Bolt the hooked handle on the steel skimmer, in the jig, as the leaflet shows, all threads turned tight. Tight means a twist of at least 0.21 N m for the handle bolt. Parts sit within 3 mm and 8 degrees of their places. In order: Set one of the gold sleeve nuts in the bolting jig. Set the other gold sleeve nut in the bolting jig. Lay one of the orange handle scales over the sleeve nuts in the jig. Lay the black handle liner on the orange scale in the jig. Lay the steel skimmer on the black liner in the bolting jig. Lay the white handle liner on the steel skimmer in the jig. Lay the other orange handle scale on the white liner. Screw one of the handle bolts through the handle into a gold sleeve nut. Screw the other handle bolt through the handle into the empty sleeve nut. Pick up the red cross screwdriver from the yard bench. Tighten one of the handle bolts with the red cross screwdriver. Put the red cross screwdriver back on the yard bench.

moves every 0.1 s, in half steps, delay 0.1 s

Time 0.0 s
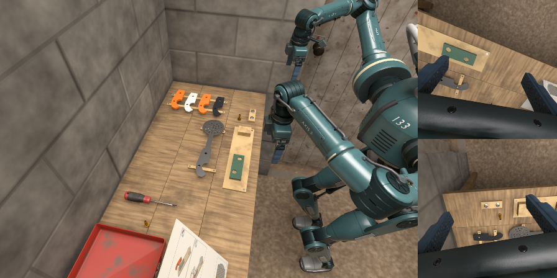C548 R592651478500600500494500400110e659596513 L555656377500600500493500400110e590612312

hold
R500496500 L500496500
R500482500e500482500 L500482500e500482500
R500466500e500464500 L500464500e500464500
R500450500e500452500 L500450500e500452500
R500444500e501450498 L500444500e501450502
R500446500e501452498 L500448500e501452502
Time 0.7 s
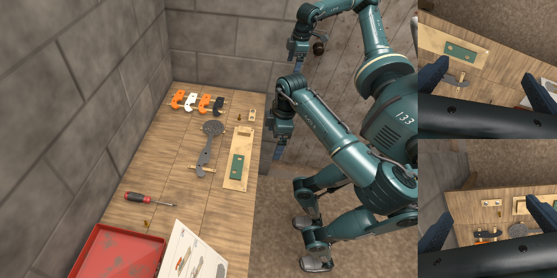C548 R592642478500600500494500400110e659587513 L555648377500600500493500400110e590603312

R500454500e500456500 L500454500e500456500
R500458500e500458500 L500458500e500458500
R500460500e500460500 L500460500e500460500
R500464500e500460500 L500464500e500460500
R500474500e499464502 L500474500e499464498
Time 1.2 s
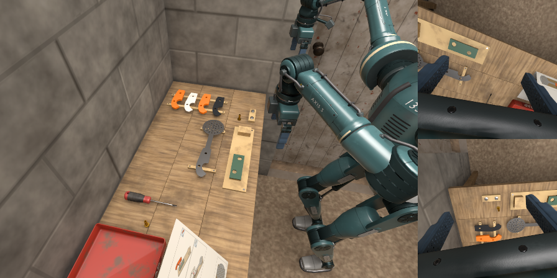C548 R592630478500600500494500400110e659576513 L555636377500600500493500400110e590592312

hold
L500500500
hold
hold
hold
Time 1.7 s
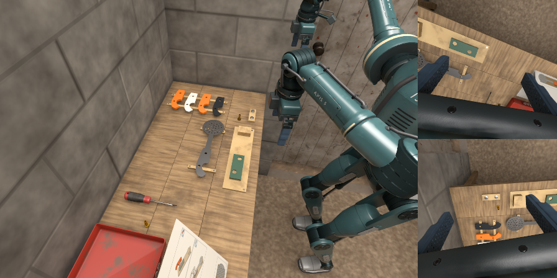C548 R592628478500600500494500400110e659574513 L555634377500600500493500400110e590590312

B502501500
B510506500
B524514500
B537522501
B546527501
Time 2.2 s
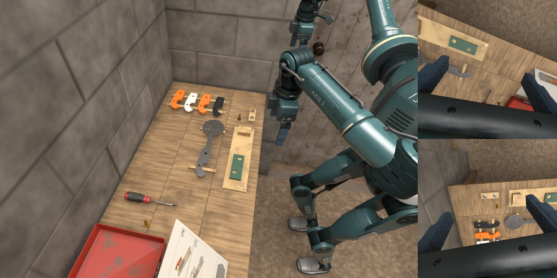C548 R587628475499600500494500400110e650574509 L550633375500600500493500400110e581590307

B547528501
B541524501
B530518501
B516509500
B509503500
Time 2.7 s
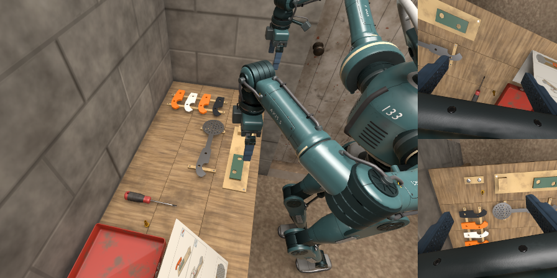C548 R564628464500600500495500400110e630574499 L527634362500600500494500400110e562590297

B514500500
B527501500
B542502501
B554504501
B562505501
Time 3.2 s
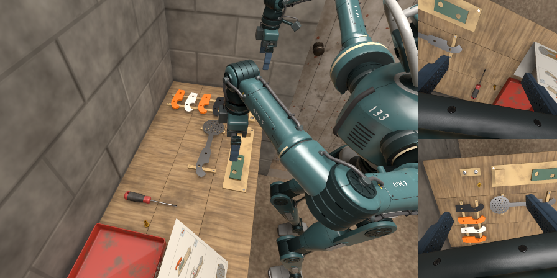C548 R551628464499600500495500400110e614574499 L515634363500600500494500400110e546590297

B565505501
B565504502
B561504501
B555504501
B544503501
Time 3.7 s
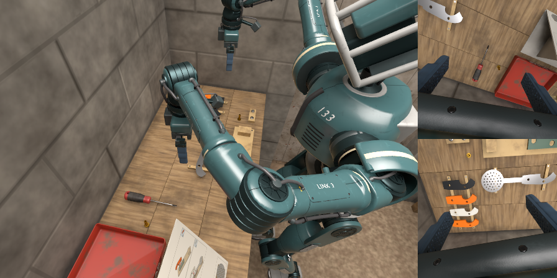C548 R518628463500600500495500400110e582574498 L482634362500600500494500400110e514590297

B532502501
B518501500
hold
hold
hold
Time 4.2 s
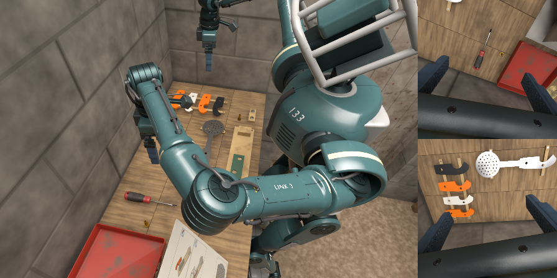C548 R506628463500600500495500400110e572574498 L470634361500600500494500400110e505590297

hold
hold
hold
hold
hold
Le507482502
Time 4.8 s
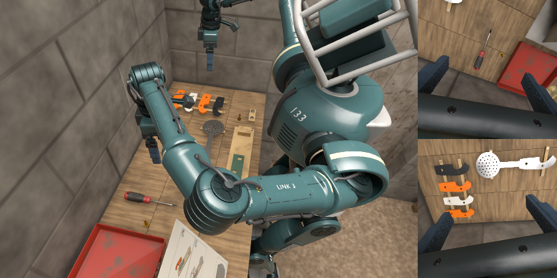C548 R506628463500600500495500400110e573574498 L470634361500600500494500400110e506590296

Le516462504
Le520450507
Le521452509
L500500502e521454511
Le520458514
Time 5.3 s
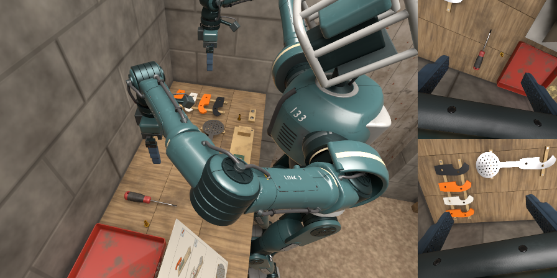C548 R506628463500600500495500400110e572574498 L470634361500600500494500400110e510579298

L500500500
hold
hold
hold
hold
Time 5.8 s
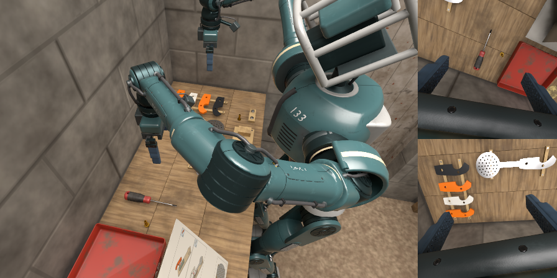C548 R506628463500600500495500400110e572574498 L470634361500600500494500400110e512576299

L494522493500498500494
L486546487500494500483e493514496
L478574479500490500500e488524493
L471588476500486500483e483534492
L470600472500486500500e479544491
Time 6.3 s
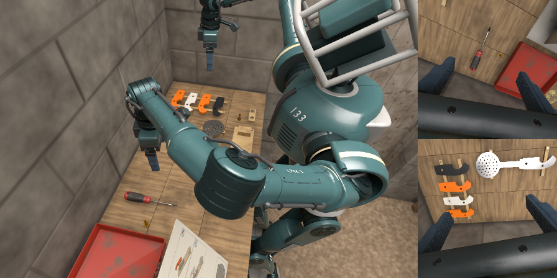C548 R506628463500600500495500400110e572574498 L466647358500600500501500400084e509581298

L468602471500486500486e480546493
L468602471500486500500e480548495
L468602471500484500486e481552497
L468602471500484502500e482550501
L468602471500486502485
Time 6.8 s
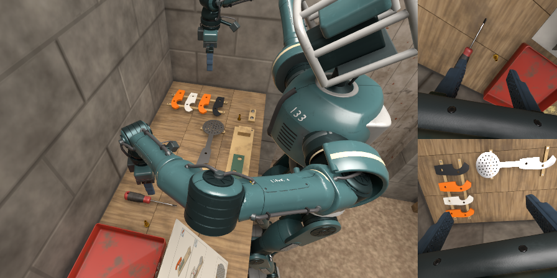C548 R506628463500600500495500400110e573574498 L458674350500600500514500401059e504594297

L468600471500486500500
L470600470500486500487
L470598472500486500500
L473592476500486502494
L479570481500490502500
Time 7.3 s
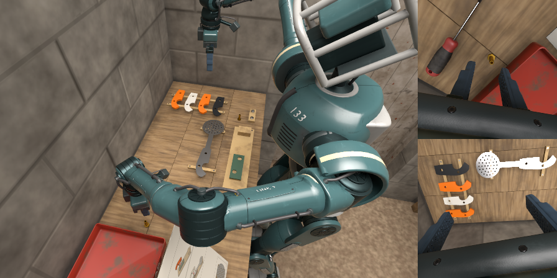C548 R506628463500600500495500400110e573574498 L451700343501600500527500404032e500610299

L486546487500494502500
L492522494500496500500
L498508499
hold
hold
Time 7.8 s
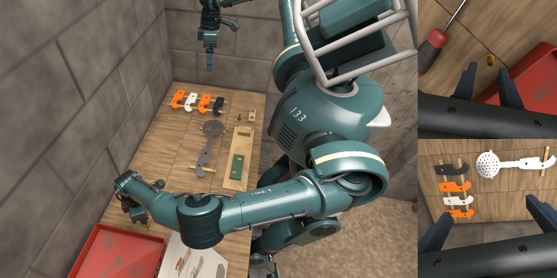C548 R506628463500600500495500400110e572574498 L449706341500600500530500405032e500615300

hold
L501510498500500500495
L502522493500500500492
L502532493
L501536496
L500536498
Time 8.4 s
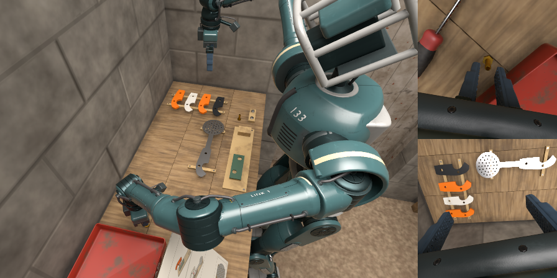C548 R506628463500600500495500400110e572574498 L449712340501600500530500405024e499619300

L500530500
L500518500
hold
hold
L500500502500500502476
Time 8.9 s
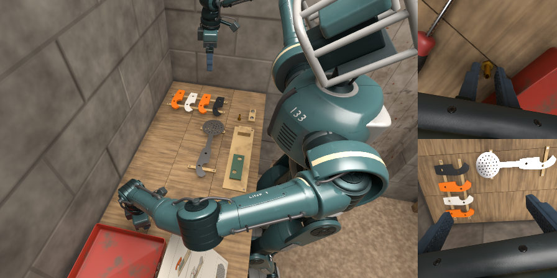C548 R506628463500600500495500400110e572574498 L449716339500600500530500405024e499622301

hold
hold
hold
hold
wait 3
L500476500
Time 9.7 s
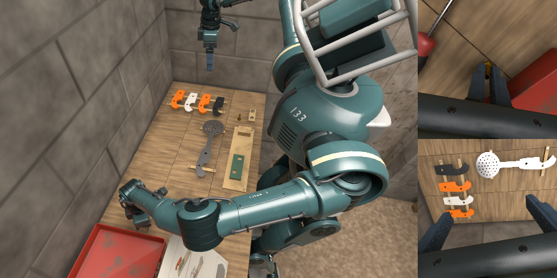C548 R506628463500600500495500400110e572574498 L449716340500600500530500405009e499622301

L504452501
L517430512500504500500
L539428525498506499500
L562450542498510500500
L582478554500514500500e504460499
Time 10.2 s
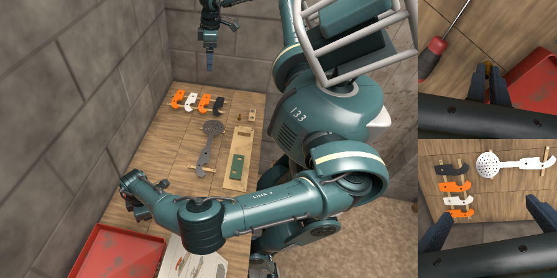C548 R506628463500600500495500400110e572574498 L454702343499600500527500404009e501611296

L591500559500518500500
L592504561500518498500
L591506559500516498500
L592504561502516500500
L592504561502516500500e493488537
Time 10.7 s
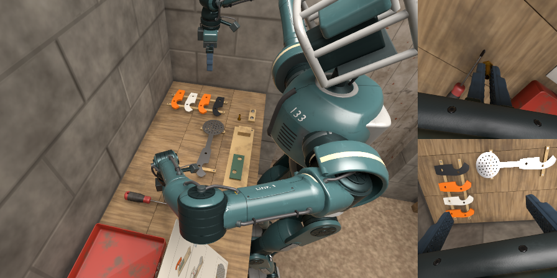C548 R506628463500600500495500400110e572574498 L478702359500600500513500401009e500606301

L592504561500516500500e492488550
L592506561500516500500e491494556
L591506559500516500500e492500560
L591506559500516498500e494502566
L591506559500516498500e497504569
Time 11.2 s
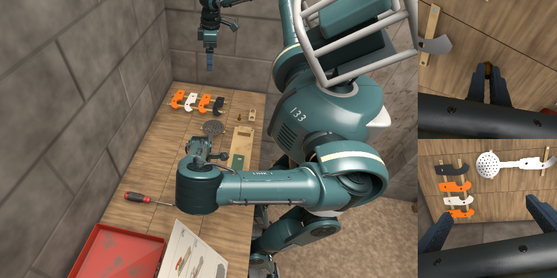C548 R506628463500600500495500400110e572574498 L501703374499600500498500400009e498605316

L592504561502516500500e500506574
L592504561502514500500
L587506558500514500500
L580508554500514500500
L557514539502510500500
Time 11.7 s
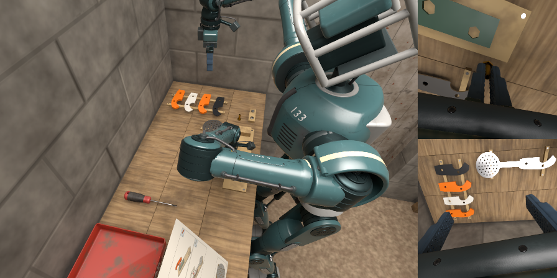C548 R506628463500600500495500400110e572574498 L524705390499600500485500401009e499608336

L535520522502506500500
L515516509
hold
L500500500
hold
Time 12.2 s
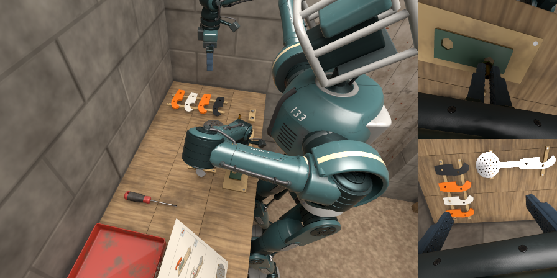C548 R506628463500600500495500400110e572574498 L531708394500600500481500402009e500611341

L500500500500500498500
L501504498499502494500
L501508496497502488500
L503510495496502484500
L501508498496502484500
L500506500497502486500
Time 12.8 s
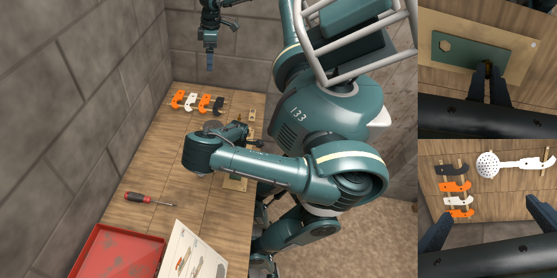C548 R506628463500600500495500400110e572574498 L532709394508600498479500402009e499614338

L498504500
L500504500499500496500e500498502
L500504500e501498504
L500504500
hold
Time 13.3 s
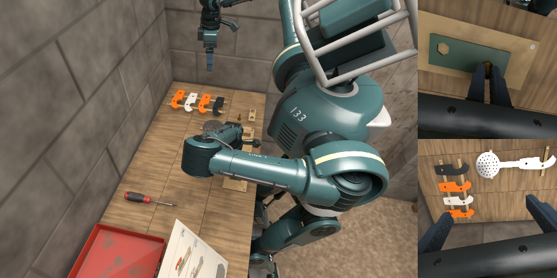C548 R506628463500600500495500400110e572574498 L531711394513599497479500402009e499616338

L500504500
L500504500
L500504500
hold
L500500500
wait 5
L496500501
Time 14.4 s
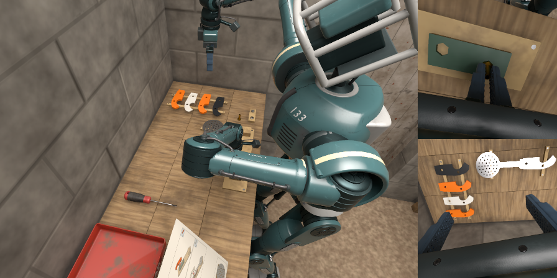C548 R506628463500600500495500400110e572574498 L531711394513599497479500402009e499616338

L492502502
L494502500500498502500
hold
L496500501
L497500503
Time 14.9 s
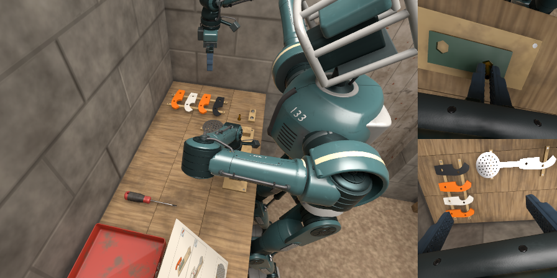C548 R506628463500600500495500400110e572574498 L531712394513599497480500402009e499616338

L499502502502500508500
L500502500504500516500
L502502500505502519500
L502502500505500519500e503494512
L502504500503500512500e501510504
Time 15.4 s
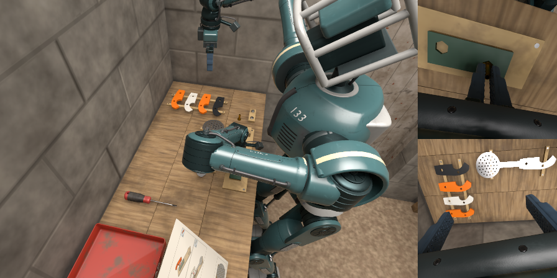C548 R506628463500600500495500400110e572574498 L531712394501600500479500402009e500614341

L502506500e497522495
Le498516492
hold
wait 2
L500500500
hold
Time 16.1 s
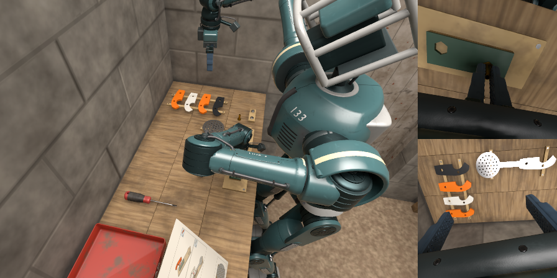C548 R506628463500600500495500400110e572574498 L531712394500600500479500402009e500617340

hold
hold
L500500500500500500517
hold
hold
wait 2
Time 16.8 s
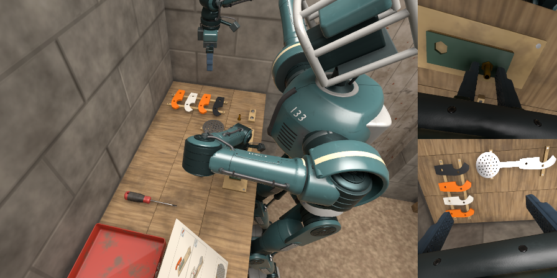C548 R506628463500600500495500400110e572574498 L531712394500600500480500402026e500617340

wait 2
R501502504
R502504508500502500500
R504508516502506500500e509502502
R506510523502508500500e513502503
R509514529502508500500e518504506
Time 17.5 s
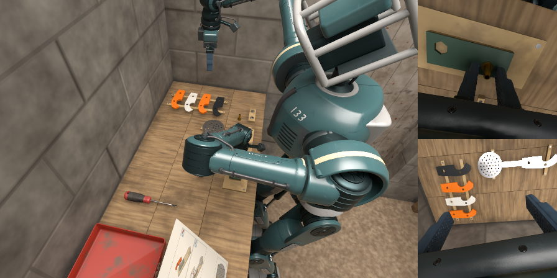C548 R507630466500600501492501400110e574574499 L531712394500600500479500402026e500617340

R513518534502510500500e520508507
R514524540504512499500e525510508
R517528543504514499500e525514508
R521532544503514497500e527516510
R526536545501514498500e530520511
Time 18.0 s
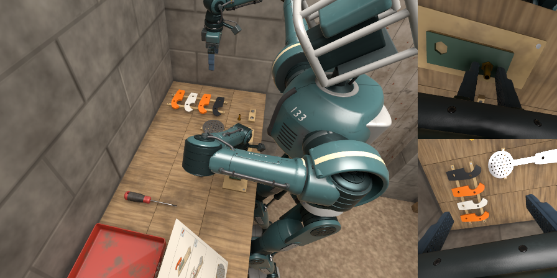C548 R511636476501600503481503402110e580578501 L531713394500600500479500402026e500617340

R528542546501514498500e532520511
R530548546501514496500e532524513
R533552541501514496500
R536556536500512494500
R537558532499512494500e528534512
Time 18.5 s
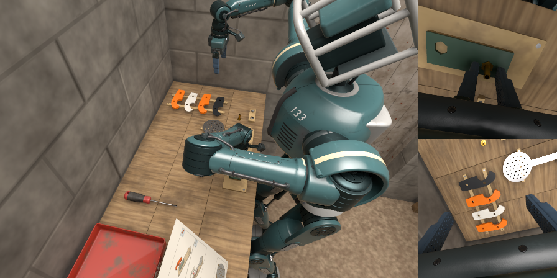C548 R519649487505600503470504405110e588584504 L531712394500600500479500402026e500616340

R537562524499510494500e524538513
R537566515496508493500e522542513
R537568509496506493500e517542512
R536568503496504493500e515544511
R536568495496502493500e511542510
